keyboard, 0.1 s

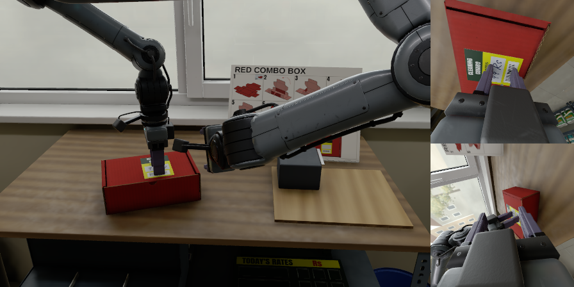R -20 382 832, -24 41 88, 11 91 -39, 70. L -156 471 922, -1 100 2, 26 3 -96, 40. Base. Camera 561, -1 41 91, 100 1 0

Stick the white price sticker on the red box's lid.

-
